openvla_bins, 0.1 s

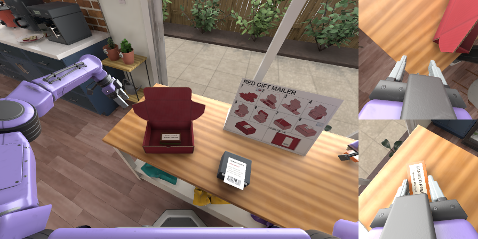R 873 166 644, 60 31 74, 37 71 -60, 51. L -288 -96 699, 38 59 71, 21 69 -69, 60. Base. Head 0 50. Camera 645, 0 -64 -77

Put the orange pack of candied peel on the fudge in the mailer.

114 128 123 126 121 121 131 128 128 128 128 128 128 163 128 128 128 128 128
